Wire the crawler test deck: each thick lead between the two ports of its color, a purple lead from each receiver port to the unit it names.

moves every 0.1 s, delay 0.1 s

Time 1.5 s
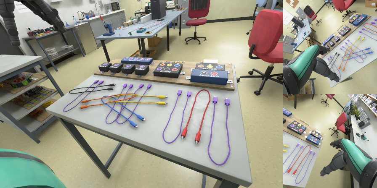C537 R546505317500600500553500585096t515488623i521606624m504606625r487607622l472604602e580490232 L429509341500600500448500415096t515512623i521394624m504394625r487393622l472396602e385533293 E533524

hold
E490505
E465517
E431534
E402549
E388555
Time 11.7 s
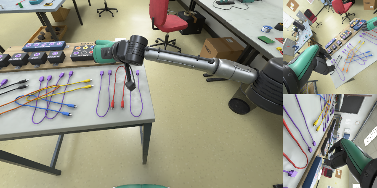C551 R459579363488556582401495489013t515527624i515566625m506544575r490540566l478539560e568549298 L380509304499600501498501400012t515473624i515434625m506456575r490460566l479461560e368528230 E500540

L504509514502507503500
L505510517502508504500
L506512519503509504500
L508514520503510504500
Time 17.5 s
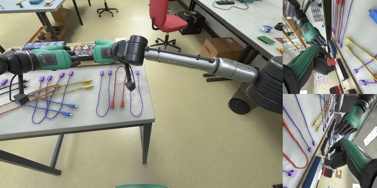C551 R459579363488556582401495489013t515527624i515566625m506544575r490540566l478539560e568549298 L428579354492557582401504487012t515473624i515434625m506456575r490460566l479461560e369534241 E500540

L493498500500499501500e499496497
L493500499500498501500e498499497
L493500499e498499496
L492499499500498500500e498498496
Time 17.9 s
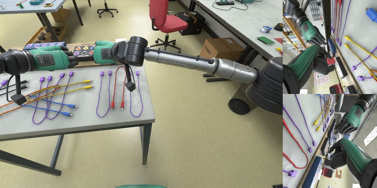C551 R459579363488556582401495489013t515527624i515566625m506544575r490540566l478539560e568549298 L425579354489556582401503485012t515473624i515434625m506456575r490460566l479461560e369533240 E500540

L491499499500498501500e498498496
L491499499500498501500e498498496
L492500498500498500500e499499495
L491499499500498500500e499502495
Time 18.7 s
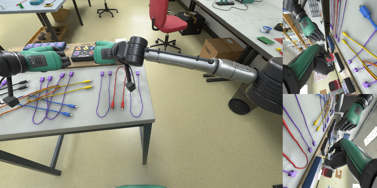C551 R459579363488556582401495489013t515527624i515566625m506544575r490540566l478539560e568549298 L418579353485556581402502480012t515473624i515434625m506456575r490460566l479461560e368533236 E500540

L494500498500498499500e499504495
L496500498500498499500e500504496
L497501499e500503497
L498502499500499498500e500503498
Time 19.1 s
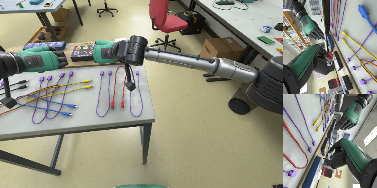C551 R459579363488556582401495489013t515527624i515566625m506544575r490540566l478539560e568549298 L416579353484557581403504477012t515473624i515434625m506456575r490460566l479461560e368535234 E500540

Le500497499
L501502499500500498500
L503501500500500498500
L504503500500500498500e500504501
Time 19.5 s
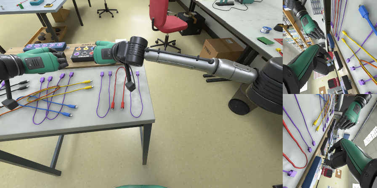C551 R459579363488556582401495489013t515527624i515566625m506544575r490540566l478539560e568549298 L416580353485557581403507477012t515473624i515434625m506456575r490460566l479461560e368535234 E500540

L505501501e500507501
L506501501500501499500e500499503
L507500501500501498500e500493504
L509499500501502498500e500490507
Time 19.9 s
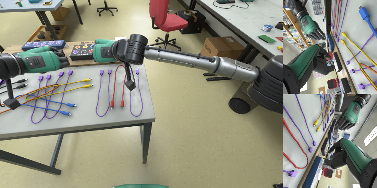C551 R459578363488556582401495489013t515527624i515566625m506544575r490540566l478539560e569549297 L418580352486557581403509477012t515473624i515434625m506456575r490460566l479461560e368535234 E500540

L510502499500502499500e500493507
L509500501
L509501502500502500500
L509500502500502500500
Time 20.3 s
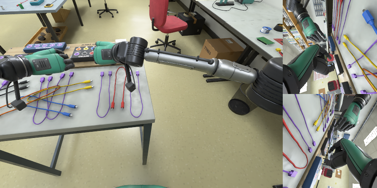C551 R459580363488556582401495489013t515527624i515566625m506544575r490540566l478539560e568549298 L422581353488557581403510479012t515473624i515434625m506456575r490460566l479461560e368533237 E500540

L509500501500502500500
L509499500500502500500
L508499500500502500500
L507499501500502501500
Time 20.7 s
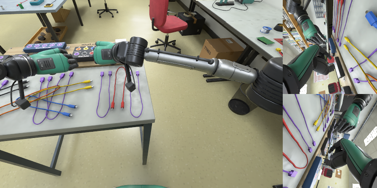C551 R459579363488556582401495489013t515527624i515566625m506544575r490540566l478539560e568549298 L425581354491557582402510482012t515473624i515434625m506456575r490460566l479461560e369531240 E500540

L507499501500502501500
L506499500500502501500
L505499500500502501500
L504499500
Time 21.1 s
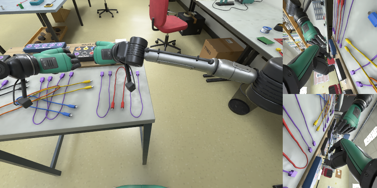C551 R459579363488556582401495489013t515527624i515566625m506544575r490540566l478539560e568549298 L428581354492557582402509485012t515473624i515434625m506456575r490460566l479461560e369530241 E500540

Re500500499 L503499500500501501500e499526497
Re501501502 L503499500500501501500e498526496
L499500500500501502500
L498492501
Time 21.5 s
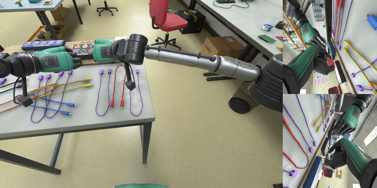C551 R459578362488556582401495489013t515527624i515566625m506544575r490540566l478539560e569547297 L429580353493557582401508487012t515473624i515434625m506456575r490460566l479461560e369532241 E500540

L501496500501501501500
L501498499500500501500
L501500500500500501500
L501500500500500501500e501495502
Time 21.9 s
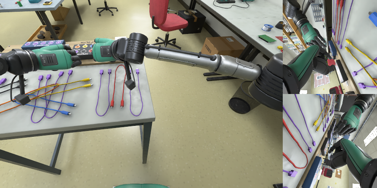C551 R459577362488556582401495489013t515527624i515566625m506544575r490540566l478539560e569547298 L429579354493557582401506487012t515473624i515434625m506456575r490460566l479461560e369534241 E500540

hold
hold
hold
L500500501
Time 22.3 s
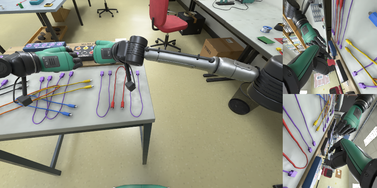C551 R459579363488556582401495489013t515527624i515566625m506544575r490540566l478539560e568548298 L430580354493557582401505488012t515473624i515434625m506456575r490460566l479461560e369534242 E500540

hold
hold
hold
R506499499
R513500498
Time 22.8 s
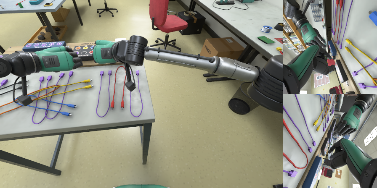C551 R459579363488556582401495489013t515527624i515566625m506544575r490540566l478539560e568548298 L430580354493557582401505487012t515473624i515434625m506456575r490460566l479461560e369534242 E500540

R521500497
R527501496
R533504496499500500500
R535509496
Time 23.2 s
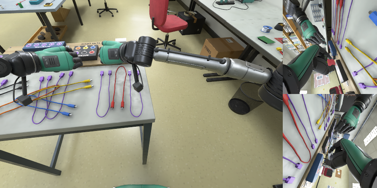C551 R466579362488556582401495489013t515527624i515566625m506544575r490540566l478539560e575548296 L430580354493557582401505488012t515473624i515434625m506456575r490460566l479461560e369534242 E500540

R530514496
R522517497
R512516498
R506513499
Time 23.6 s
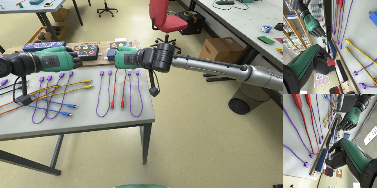C551 R478584361487557581401494489013t515527624i515566625m506544575r490540566l478539560e585549291 L430580354493557582401505488012t515473624i515434625m506456575r490460566l479461560e369534242 E500540

R502506499
R501502500
hold
hold
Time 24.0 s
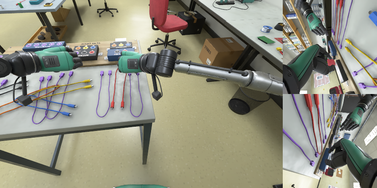C551 R480587360488557581401495489013t515527624i515566625m506544575r490540566l478539560e587551290 L430580354493557582401505487012t515473624i515434625m506456575r490460566l479461560e369534242 E500540

hold
L499500500
L497500499
L495500499500499501500
L494499499
L492499500500498501500
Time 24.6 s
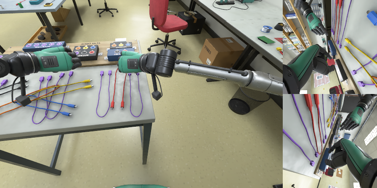C551 R480587360488557581401495489013t515527624i515566625m506544575r490540566l478539560e586551290 L428580354492557582401505487012t515473624i515434625m506456575r490460566l479461560e369534241 E500540

L490499500500497501500
L488500499500497501500e498498495
L487500499500497501500e498497495
L486500499500496501500e498498494
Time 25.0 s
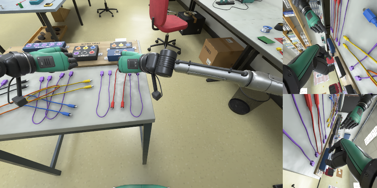C551 R480587361488557581401495489013t515527624i515566625m506544575r490540566l478539560e586551290 L424580354488557582401503484012t515473624i515434625m506456575r490460566l479461560e369534239 E500540

L486501499500496501500e498501494
L485501498500496500500e498502493
L484502498499496500500
L485502498499495500500
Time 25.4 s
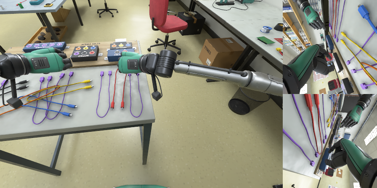C551 R480588361488557581401495489013t515527624i515566625m506544575r490540566l478539560e586551290 L418581354484557581402503478012t515473624i515434625m506456575r490460566l479461560e368534237 E500540

L486502498500495499500
L488503498500495498500
L490504499500496498500e499507494
L492504499499496498500e500505496
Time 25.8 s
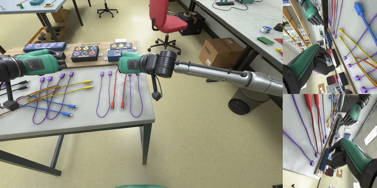C551 R480588361488557581401495489013t515527624i515566625m506544575r490540566l478539560e586551290 L413582353479558579404504472012t515473624i515434625m506456575r490460566l479461560e368535234 E500540

L494505499499496498500e500504497
L498503500500497497500e500500500
L502506500500498497500e500499503
L506506502500499496500e500496506
